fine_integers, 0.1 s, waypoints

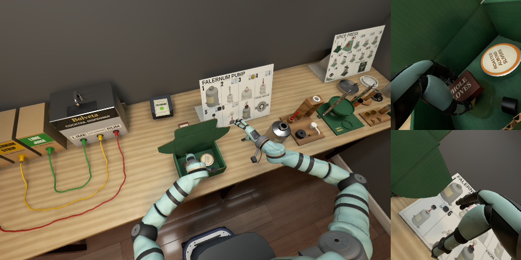R 579 -238 1020, 62 17 -77, 74 20 64, 81, tips 13 -11 103, 18 89 104, 3 90 105. L 523 25 920, -1 0 -100, -100 0 1, 40, tips 13 -12 104, 18 -64 105, 3 -65 105. Base. Camera 226 150 1797, 47 -20 -86, -33 -94 5
57922,-23793,101956,15942,20826,7521,8060,1283,-1097,10310,1802,8902,10427,324,8955,10534,52335,2488,92006,22210,-22129,-44,3978,1299,-1227,10441,1773,-6446,10520,310,-6484,10503,0,0,0

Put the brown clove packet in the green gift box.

57920,-23817,101947,15940,20825,7516,8060,1295,-1056,10375,1796,8842,10445,325,8967,10533,52325,2473,92180,22207,-22129,-41,2645,1356,-1229,10444,1768,-6434,10518,312,-6469,10502,-48,-96,5
